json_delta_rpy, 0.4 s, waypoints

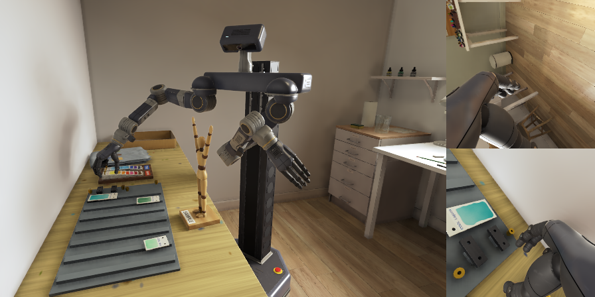R 491 -432 80, 2 -1 -100, 99 -17 2, 56, tips 15 11 124, 24 83 125, 6 82 125, -10 40 67, -21 39 60. L 199 342 186, -70 29 -65, -58 -76 29, 96, tips 15 12 123, 21 -106 124, 4 -106 125, -13 -107 122, -28 -104 102. Base. Camera 1054 718 533, -74 -61 -27, -64 77 1

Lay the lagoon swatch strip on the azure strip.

{"right": {"position": {"x": 29.7, "y": 35.1, "z": -0.9}, "rotation": {"roll": 0.3, "pitch": -0.2, "yaw": 25.6}, "thumb": {"thumb_x": 0.1, "thumb_y": -0.3, "thumb_z": 0.0}, "index": {"index_x": 0.0, "index_y": -0.2, "index_z": 0.0}, "middle": {"middle_x": 0.0, "middle_y": -0.2, "middle_z": 0.0}, "ring": {"ring_x": 0.0, "ring_y": 0.0, "ring_z": 0.1}, "little": {"little_x": 0.2, "little_y": 0.0, "little_z": 0.1}}, "left": {"position": {"x": -0.1, "y": 0.0, "z": 0.0}}, "base": {"forward": 0.1, "left": 0.1, "turn_left": 0.0}}
